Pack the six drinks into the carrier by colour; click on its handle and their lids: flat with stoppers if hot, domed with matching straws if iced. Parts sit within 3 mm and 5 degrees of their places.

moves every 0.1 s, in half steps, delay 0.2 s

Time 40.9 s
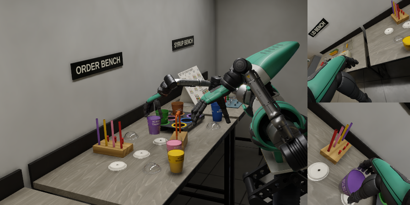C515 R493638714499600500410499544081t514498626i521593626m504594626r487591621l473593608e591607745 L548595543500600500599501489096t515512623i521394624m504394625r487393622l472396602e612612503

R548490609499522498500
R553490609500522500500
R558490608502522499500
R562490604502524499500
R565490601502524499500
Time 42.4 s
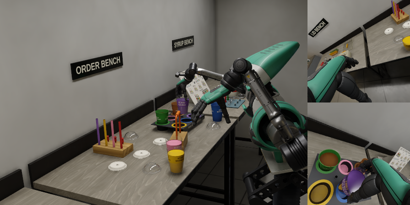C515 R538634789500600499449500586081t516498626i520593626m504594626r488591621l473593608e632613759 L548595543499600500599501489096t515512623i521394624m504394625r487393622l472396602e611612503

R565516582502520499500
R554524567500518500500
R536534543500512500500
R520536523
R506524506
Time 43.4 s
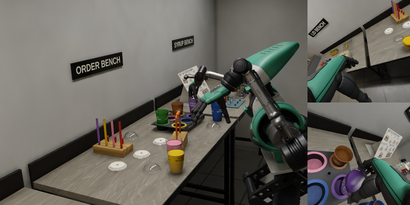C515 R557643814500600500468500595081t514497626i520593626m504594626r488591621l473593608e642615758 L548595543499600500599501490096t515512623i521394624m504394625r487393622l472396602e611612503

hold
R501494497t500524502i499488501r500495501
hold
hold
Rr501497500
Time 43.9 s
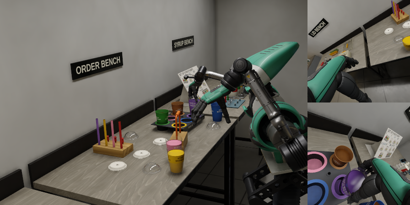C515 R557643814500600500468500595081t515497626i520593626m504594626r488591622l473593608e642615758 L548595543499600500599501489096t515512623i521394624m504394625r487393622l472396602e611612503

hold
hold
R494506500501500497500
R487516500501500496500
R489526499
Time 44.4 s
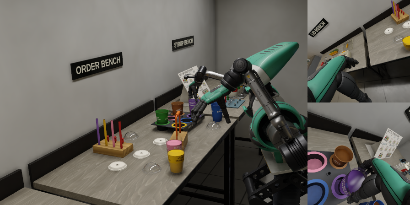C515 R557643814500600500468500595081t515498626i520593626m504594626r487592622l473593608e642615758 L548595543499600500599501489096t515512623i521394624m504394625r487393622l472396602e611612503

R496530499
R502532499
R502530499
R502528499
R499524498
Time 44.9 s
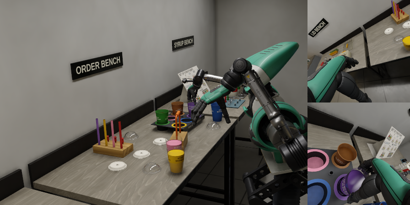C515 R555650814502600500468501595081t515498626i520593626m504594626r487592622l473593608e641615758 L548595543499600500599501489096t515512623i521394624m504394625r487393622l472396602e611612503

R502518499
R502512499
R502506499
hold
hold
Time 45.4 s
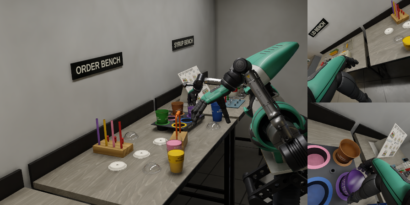C515 R555656814501600500468501595081t515498626i520593626m504594626r487592622l473593608e642616758 L548595543499600500599501489096t515512623i521394624m504394625r487393622l472396602e611612503

R500500500
hold
R502502499t500511502i500493501m500496500r500498500
R502502499t500501500i500499500m500499500r500500501
Rt500499500i500501500m500501500r500501500l500501500
Ri500502500m500502500r500502500
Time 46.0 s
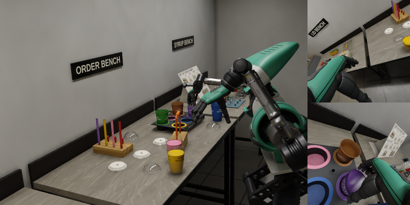C515 R555656814501600500468500595082t515497626i521593626m504594626r487592622l473593608e642616758 L548595543499600500599501489096t515512623i521394624m504394625r487393622l472396602e611612503

Rt500499499i500502500m500502500r500503500l500503499
Rt500499500i499502501m500503500r500503500l500503499
Rt499495499i499505500m500510500r500510500l500507497
Rt499494499i500508498r500512499l500508496
Rt500495498i500507497l500508496
hold
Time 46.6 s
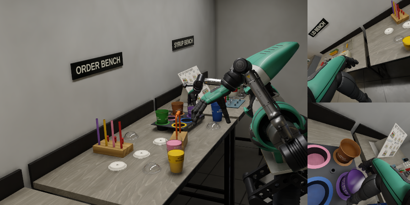C515 R555656814502600500468500595094t515493625i520601626m504602626r487600623l472598606e642616758 L548595543499600500599501489096t515512623i521394624m504394625r487393622l472396602e611612503

Rt500498500i500501500
hold
hold
hold
hold
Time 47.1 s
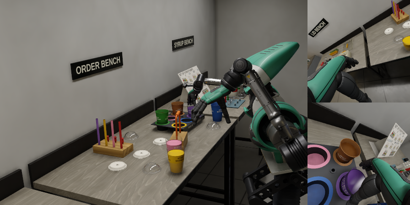C515 R555657814502600500468501595096t515488623i521606624m504606626r487607621l472604602e642616758 L548595543499600500599501489096t515512623i521394624m504394625r487393622l472396602e611612503

hold
R500488500
R500470500
R506448500
R519434500
R542434502
R572446503
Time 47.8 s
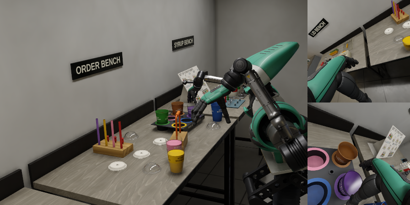C515 R557648814501600500468500595096t515488623i521606624m504606626r487607621l472604602e642615758 L548595543499600500599501489096t515512623i521394624m504394625r487393622l472396602e611612503

R596462506501500502500
R607476507e583512476
R609488506e578516474
R608500504498500501500e578518468
R598512505e575512464
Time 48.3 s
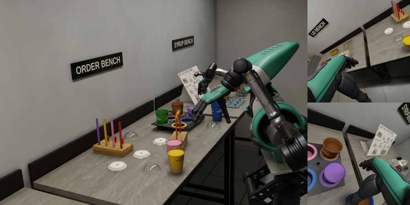C515 R576639815500600501468499595096t515488623i521606624m504606626r487607621l472604602e655616755 L548595543499600500599501489096t515512623i521394624m504394625r487393622l472396602e611612503

R583534504e561516467
R556544504
R530550501
R509540501
hold
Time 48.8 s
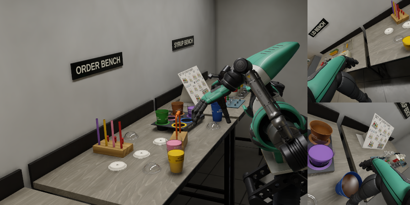C515 R596645816500600500468500595096t515488623i521606624m504606626r487607621l472604602e672620747 L549595543499600500599501489096t515512623i521394624m504394625r487393622l472396602e611612503

R500504500
hold
hold
R498512501
R497524503
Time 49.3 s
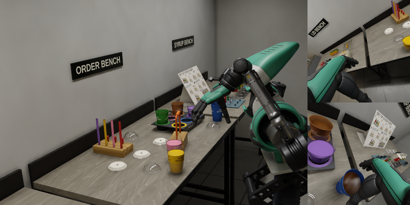C515 R597649816500600500468500595096t515488623i521606624m504606626r487607621l472604602e674620746 L548595543499600500599501489096t515512623i521394624m504394625r487393622l472396602e611612503

R499530503
R500528500
R502524499e503510497
R500518500
R500512500
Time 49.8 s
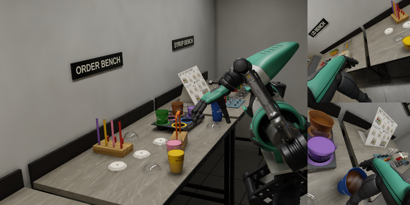C515 R597655816500600500468500595096t515488623i521606624m504606626r487607621l472604602e674620745 L548595543499600500599501489096t515512623i521394624m504394625r487393622l472396602e611612503

hold
hold
hold
Rt500508502i500492502m500495500r500495500l500496502
hold
Rt500507501i500493501r500495500l500496502
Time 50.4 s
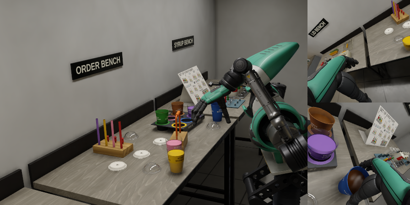C515 R597657816500600500468500595096t515488623i521606624m504606626r487607621l472604602e675621745 L548595543499600500599501489096t515512623i521394624m504394625r487393622l472396602e611612503

Ri500501500m500496500r500495500l499495502
Rt500498500m500496500r500495500l499495502
Rm500495500r500495500l499495502
Rm500495500r500495500l500494501
Rm500495500r500495500l500496500
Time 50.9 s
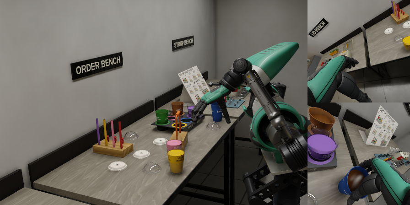C515 R597657816500600500468500595092t515494624i521602625m504600625r487598622l473592608e675621745 L548595543499600500599501489096t515512623i521394624m504394625r487393622l472396602e611612503

Rt500504501i500498501m500499500r500499500l499508497
Rt500516503i500492502m500497500
Rt501527503i500486503m500494500
Rt501528502i500485503m500492500
Rt501527502
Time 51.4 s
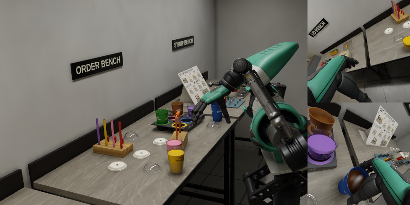C515 R597657816500600500468500595086t515497625i521600626m504596625r487594621l473592608e675621745 L548595543499600500599501489096t515512623i521394624m504394625r487393622l472396602e611612503

Rm501492500l500502499
Ri499487502
hold
hold
R500484500
R497464497
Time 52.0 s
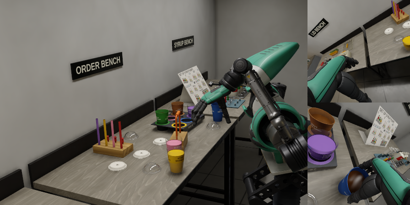C515 R597657816500600500468500595083t515498626i521598627m504595626r487594621l473592608e675621745 L548595543499600500599501489096t515512623i521394624m504394625r487393622l472396602e611612503

R489442485500496500500
R477434465500490500500t501526501i499493501r500499500e492496507
R463440440500486500500t500511498i500498499r500497500l499501500e490498507
R449450422500486500500i500500499m500499500e490498507
R447468422500488500500t501518492i500479493m500480498r500495500l500498501e488496508
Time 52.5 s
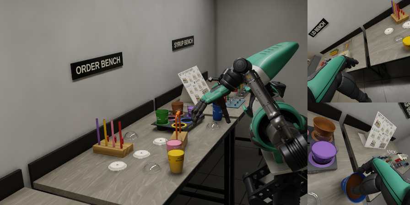C515 R595648813500600500465500594047t516522628i520582629m504588626r487595621l473592608e674620746 L548595543499600500599501489096t515512623i521394624m504394625r487393622l472396602e611612503

R464484452t499510498i501520496m500495500r500496500l500495501e488498508
Rt499503499i501519496m500496500r500495500
Rt499495502i501518499m500498501r500495500l500495500
Rt500499501i500503499m500495500r500495500l500495500
R500498500i500498500m500495500r500495500l500494500 L500498500
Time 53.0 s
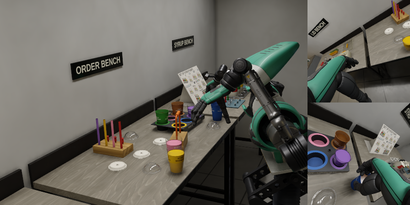C515 R585640799500600500458500591035t515536624i521592626m504579625r487588621l472588609e671620747 L548595543499600500599501489096t515512623i521394624m504394625r487393622l472396602e611612503

Rt500502500i500497500m500494500r500495500l500494500
R499498498t500503500i500497500r500495500l500495500
Rm500494500r500495500l500494500
Rt500503500i500497500m500494500r500495500l500494500
Rt500503500m500494500r500495500l500494500
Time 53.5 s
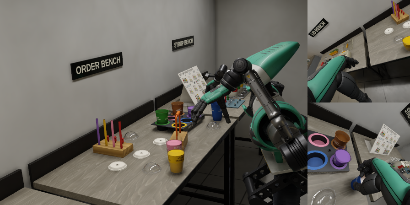C515 R585640799500600500458500591029t515536624i521588626m504571626r487581621l473580609e671620747 L548595543499600500599501489096t515512623i521394624m504394625r487393622l472396602e611612503

Rt500503500m500494500r500495500l500495500
Rt500503500i500497500m500494500r500495500l500495500
Rt500503500m500494500r500495500l500495500
Rt499503500i500497500m500494500r500495500l500495500
Ri500496500m500494500r500495500l500495500
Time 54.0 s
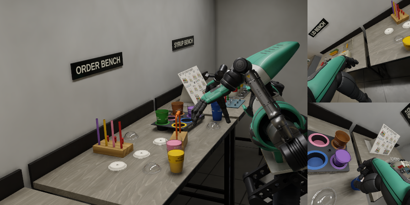C515 R585640799500600500458500591018t516540625i521585626m504562626r487573621l472571609e671620747 L548595543499600500599501489096t515512623i521394624m504394625r487393622l472396602e611612503

Ri500496500m500494500r500495500l500495500
Rt500501500i500496500m500494500r500495500l500495500
Ri500495500r500495500l500495500
Ri500494499m500497499r500495500l500495500
Ri500494500r500495500l500495500
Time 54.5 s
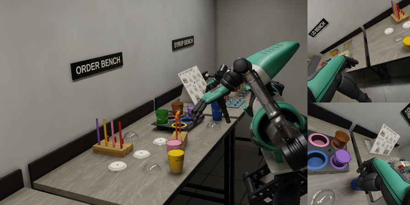C515 R585640799500600500458500591008t515543625i521579626m504553626r487566621l472564609e672620747 L548595543499600500599501489096t515512623i521394624m504394625r487393622l472396602e611612503

Ri500494500r500495500l500495500
Rt500490499i500487500m500511500r500501500l500505500
Rt500484500i500494500m500515500r500508500l500509500
Rt500480500i500503500m500519500r500511500l500515500
Rt500480500i500513500m500516500r500516500l500517500
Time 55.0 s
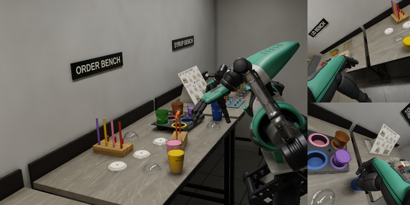C515 R585640799500600500458500591004t515542625i521569626m504553626r487559622l472557609e672620747 L548595543499600500599501489096t515512623i521394624m504394625r487393622l472396602e611612503

Rt500481500i500517500m500518500r500513500l500517500
Rt500481500i500518500m500519500r500515501l500519499
Rt500481500i500518500m500520500r500518500l501518498
Rt500481500i500517500m500519500r500519500l501516496
Rt500482498i500514499m500518499r500518499l500514494
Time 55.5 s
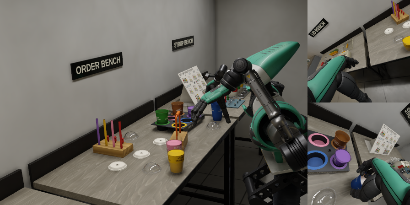C515 R585640799500600500458500591055t515512625i521582626m504581626r487579622l472583609e672620747 L548595543499600500599501489096t515512623i521394624m504394625r487393622l472396602e611612503

Rt500488498i500510499m500513500l500510495
Ri500507498r500509500
Rr500506500
hold
hold
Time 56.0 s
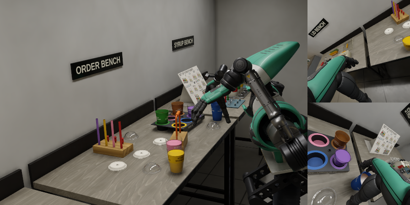C515 R585640799500600500458500591096t515489623i521604625m504606626r487603622l472604602e671620747 L548595543499600500599501489096t515512623i521394624m504394625r487393622l472396602e611612503

R504500505m500500499
R513500523500502500500
R524502543500506500500
R535504560500510500500
R543508571500512500500e500502500
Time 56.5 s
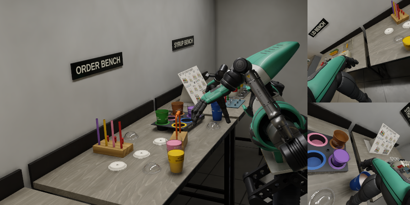C515 R587640802500600500459500591096t515488623i521606624m504606625r487607622l472604602e672620747 L548595543499600500599501489096t515512623i521394624m504394625r487393622l472396602e611612503

R544516574500512500500e498508501
R537528566500510500500
R526540542
R513540521
R506526505502502499500
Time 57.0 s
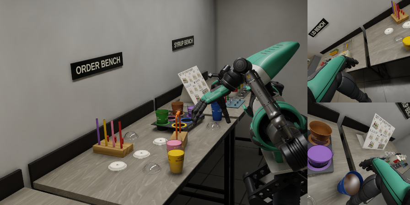C515 R596645819500600499467501594096t515488623i521606624m504607625r487607622l472604602e671620748 L548595543499600500599501489096t515512623i521394624m504394625r487393622l472396602e611612503

hold
R499500498
hold
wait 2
R498510501
R496522499
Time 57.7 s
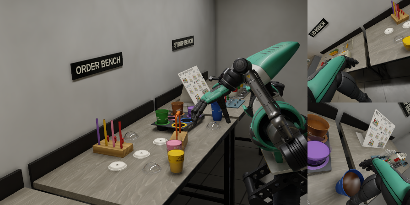C515 R597649820500600500468500595096t515488623i521606624m504607625r487607622l472604602e672620747 L548595543499600500599501489096t515512623i521394624m504394625r487393622l472396602e611612503

R497530499
R500530500
R503526501e503510497
R502520499
R500510500
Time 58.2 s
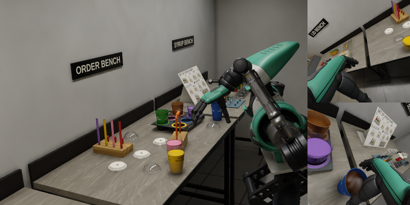C515 R597655820500600500468500595096t515488623i521606624m504607625r487607622l472604602e673620746 L548595543499600500599501489096t515512623i521394624m504394625r487393622l472396602e611612503

R500504500
hold
hold
hold
Rt500504501i500490501m500494500r500495500l500497502
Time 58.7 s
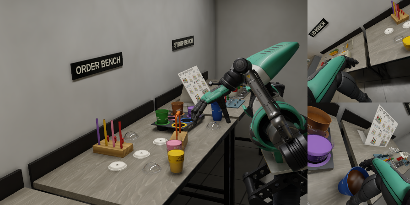C515 R597657820500600500468500595096t515488623i521606624m504607625r487607622l472604602e673621746 L548595543499600500599501489096t515512623i521394624m504394625r487393622l472396602e611612503

hold
Rt500505501i500491501m500494500
Rt500507500i500493500m500494500r500496500l500497502
Rt500506500i500498500m500494500r500496500l500496502
Rt500505500m500494500r500496500
Rt500501500m500494500r500496500
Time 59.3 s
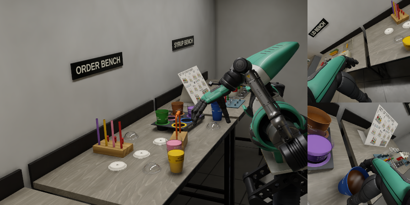C515 R597657820500600500468500595084t515497624i521594625m504597625r487600622l472600605e673621746 L548595543499600500599501489096t515512623i521394624m504394625r487393622l472396602e611612503

Rm500499500r500496500l500498501
Rt500512501i500491501m500497500r500491500l500494503
Rt501525500i500486501m500495500l500493503
Rt501533499i500482501m500491500
Rr500496500
Rt501530498i499481500m500489500l500497501
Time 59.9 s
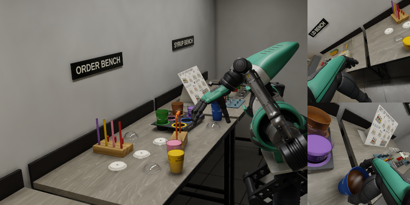C515 R597657820500600500468500595078t515501624i522593625m504595625r487591622l472591608e673621746 L548595543499600500599501489096t515512623i521394624m504394625r487393622l472396602e611612503

hold
Rt500530498m500489500r501496500
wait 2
R499478498
R496458495500498500500
R488440481500494500500
R478432463500490500500e495498504
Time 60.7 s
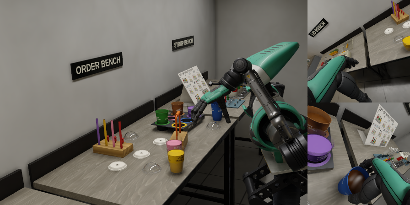C515 R597657820500600500468500595077t516502624i522592625m504594625r487590622l472589609e673621746 L548595543499600500599501489096t515512623i521394624m504394625r487393622l472396602e611612503

R463436436500488500500e495498504
R451446417500486500500e495500504
R441462405500484500500e493498504
R434468407500484500500e481498512
R420474418498484501500
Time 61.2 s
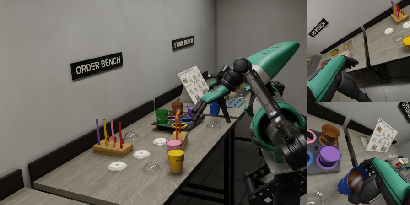C515 R589641806500600501459499591077t516502624i522592625m504594625r487590622l472588609e672620747 L548595543499600500599501489096t515512623i521394624m504394625r487393622l472396602e611612503

R407470435498484501500
R395476457498484501500
R388476476500486500500
R385480494500486500500
R388488503500486500500
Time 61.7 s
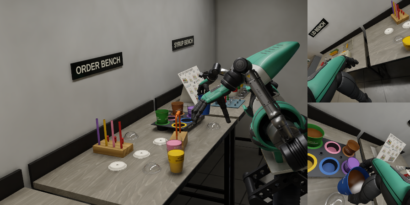C515 R570636790500600500448500586077t516502624i522592625m504594625r487590622l472588609e661617753 L548595543499600500599501489096t515512623i521394624m504394625r487393622l472396602e611612503

R402508507500486500500t499530498i498482500m501489499r501496500
R425528507503488501500
R456542505503492501500
R482542503
R499526503
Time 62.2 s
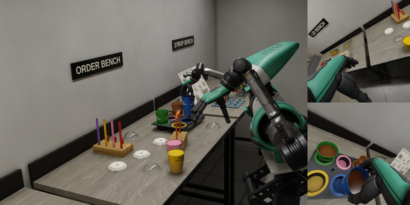C515 R542638790500600500438501578077t515501624i521592625m504594625r487590622l472588609e639614758 L548595543499600500599501489096t515512623i521394624m504394625r487393622l472396602e611612503

hold
R504498499
hold
hold
R501504497502500499500
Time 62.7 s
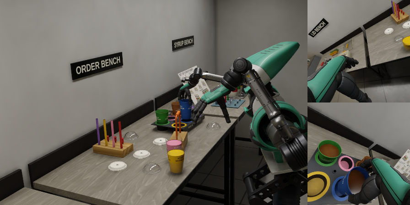C515 R541643791500600500437500578077t515501624i521592625m504594625r487590622l472588609e640614758 L548595543499600500599501489096t515512623i521394624m504394625r487393622l472396602e611612503

R503514495504500499500
R503526495
R501532497
R500534500
R502534499
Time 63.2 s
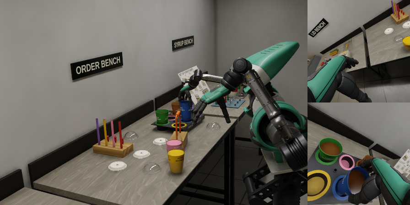C515 R542647790501600502437499578077t515501624i521592625m504594625r487590622l472588609e641614758 L548595543499600500599501489096t515512623i521394624m504394625r487393622l472396602e611612503

R502530499
R502526499
R500520500
R500514500
hold
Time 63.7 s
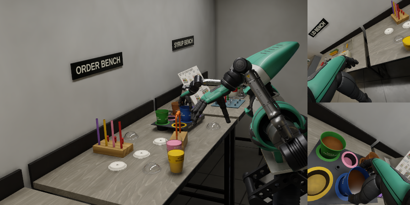C515 R542655790501600502437499578077t515501624i521592625m504594625r487590622l472588609e642615758 L548595543499600500599501489096t515512623i521394624m504394625r487393622l472396602e611612503

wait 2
R502500499t500515500i499491500m501495500r500498500
Rt499500500i500500501m500499500r500499500
Rt500499500i500501500m500501500r500501500l500501500
Rt500499500i500502500m500502500r500502500l500502499
Rt500499500i500501500m500502500r500503500l500503499
